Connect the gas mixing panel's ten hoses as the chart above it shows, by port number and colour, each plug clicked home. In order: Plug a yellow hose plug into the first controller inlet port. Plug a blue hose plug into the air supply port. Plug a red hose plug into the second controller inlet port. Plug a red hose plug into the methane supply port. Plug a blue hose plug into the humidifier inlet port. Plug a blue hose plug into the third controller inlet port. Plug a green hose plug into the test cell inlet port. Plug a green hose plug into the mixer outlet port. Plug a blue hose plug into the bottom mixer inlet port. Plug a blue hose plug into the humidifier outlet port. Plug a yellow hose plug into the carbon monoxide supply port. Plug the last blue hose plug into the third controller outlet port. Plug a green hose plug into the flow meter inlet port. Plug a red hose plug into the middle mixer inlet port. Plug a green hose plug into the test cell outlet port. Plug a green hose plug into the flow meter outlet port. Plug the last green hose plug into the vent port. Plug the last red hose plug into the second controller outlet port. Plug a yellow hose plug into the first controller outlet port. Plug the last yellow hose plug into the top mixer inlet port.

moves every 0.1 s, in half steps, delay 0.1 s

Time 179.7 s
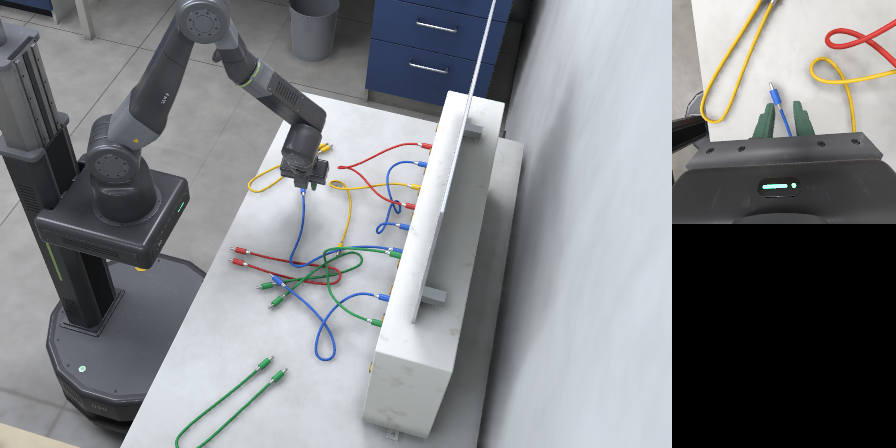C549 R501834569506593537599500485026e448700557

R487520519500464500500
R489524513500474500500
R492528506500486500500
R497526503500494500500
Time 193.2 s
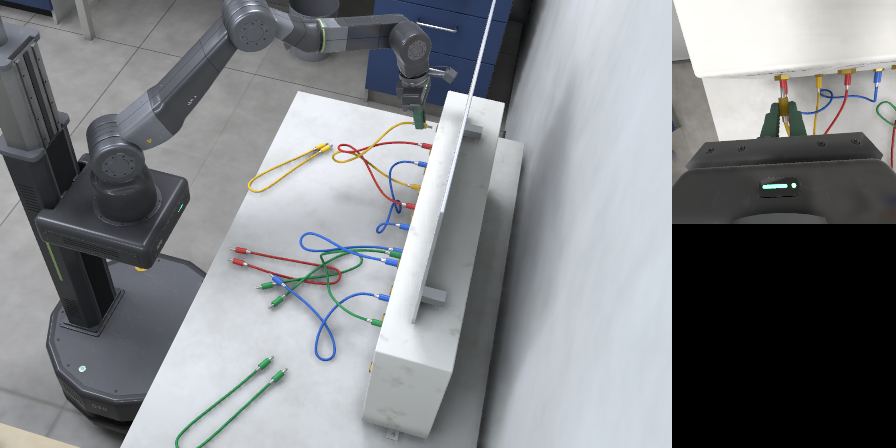C549 R571794587523597493472500404012e467720578

R515496494
R515496494
R517498493
R522498493
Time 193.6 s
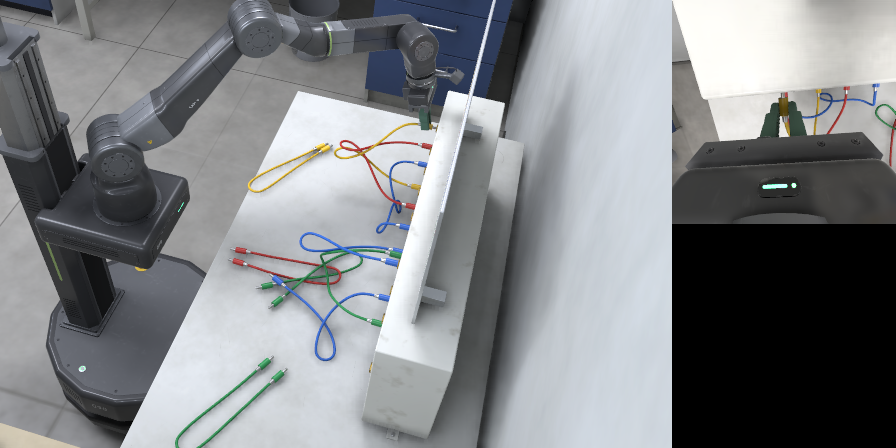C549 R574794586523597493472500404012e469722578

R522498493
R524498491
R520498492
hold
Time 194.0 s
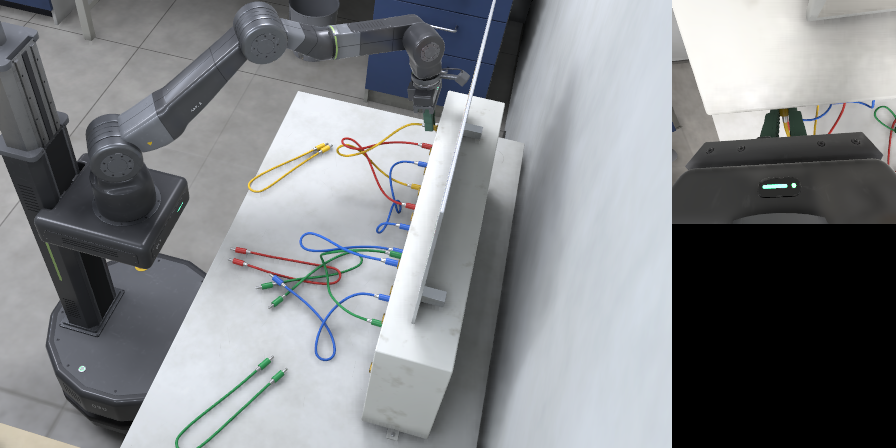C549 R576794585521598493472499404012e473726578

hold
R505498498
R496498499
R494498500
hold
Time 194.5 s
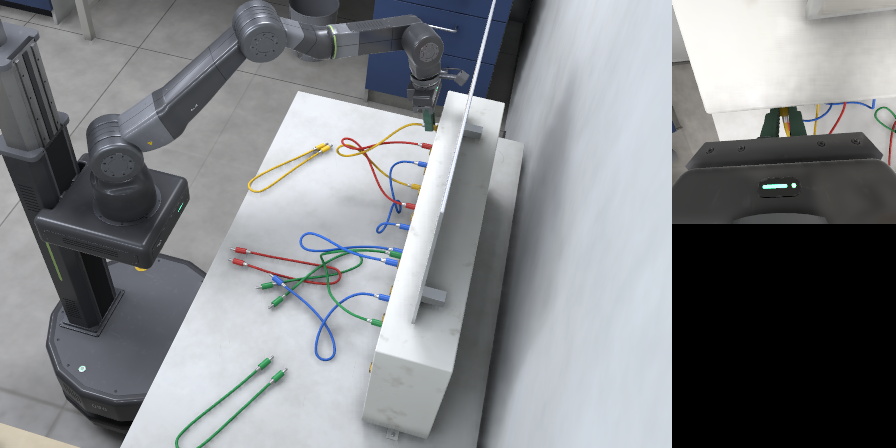C549 R576794585523597493472500404012e471724578

hold
R496496499500502500514
hold
hold
hold
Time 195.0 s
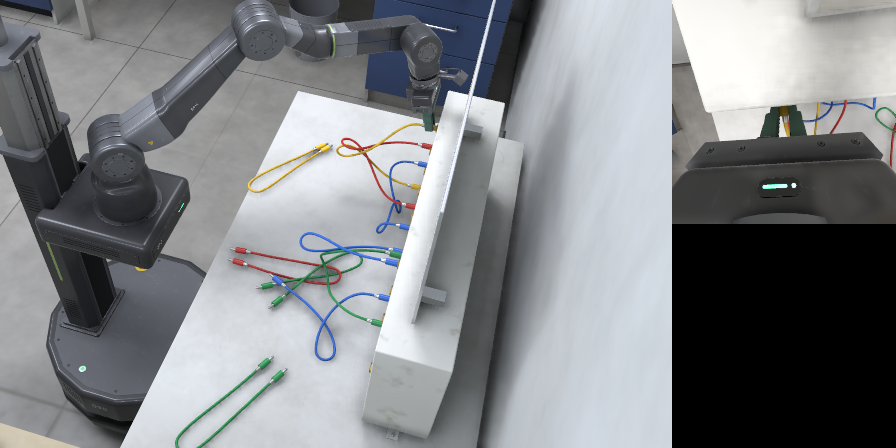C549 R576794585523597493471500404012e471724578

R496498499
hold
R496496499
R492482499500498500500
